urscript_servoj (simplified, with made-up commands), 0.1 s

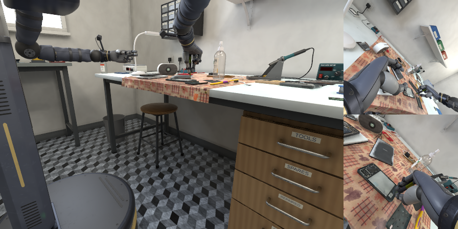R joints 51 44 -76 101 26 -47 52, 570 -134 817, 14 7 -99, 93 34 15, 4, tips 15 37 124, 24 55 125, 6 56 125, -10 43 56, -22 42 51. L joints -17 27 7 103 121 -36 -3, 470 230 905, 29 -96 0, -96 -29 0, 35, tips 15 -22 124, 24 -72 125, 6 -72 125, -10 -40 66, -22 -39 59. Torso joints 702. Base. Camera -69 -724 856, 63 72 -29, 75 -66 0
right: servoj([0.8890, 0.7665, -1.3282, 1.7634, 0.4573, -0.8193, 0.9108])
right: rq_move(245)
right: set_thumb([0.015, 0.037, 0.124])
right: set_index([0.024, 0.055, 0.125])
right: set_middle([0.006, 0.056, 0.125])
right: set_ring([-0.010, 0.043, 0.056])
right: set_little([-0.022, 0.042, 0.051])
left: servoj([-0.2904, 0.4797, 0.1136, 1.8031, 2.1098, -0.6241, -0.0588])
left: rq_move(162)
left: set_thumb([0.015, -0.022, 0.124])
left: set_index([0.024, -0.072, 0.125])
left: set_middle([0.006, -0.072, 0.125])
left: set_ring([-0.010, -0.040, 0.066])
left: set_little([-0.022, -0.039, 0.059])
set_torso([0.702])
set_base([0.000, 0.000, 0.0000])

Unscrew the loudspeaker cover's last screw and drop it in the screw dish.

right: servoj([0.9809, 0.7987, -1.4500, 1.6920, 0.6673, -0.6185, 0.6731])
right: rq_move(255)
right: set_thumb([0.016, 0.053, 0.118])
right: set_index([0.022, 0.049, 0.123])
right: set_middle([0.006, 0.049, 0.122])
right: set_little([-0.021, 0.041, 0.051])
left: servoj([-0.2848, 0.4803, 0.1096, 1.7977, 2.1079, -0.6229, -0.0571])
left: rq_move(163)
left: set_thumb([0.016, -0.022, 0.124])
left: set_index([0.024, -0.071, 0.125])
left: set_little([-0.021, -0.039, 0.059])
set_base([0.000, 0.000, 0.0002])
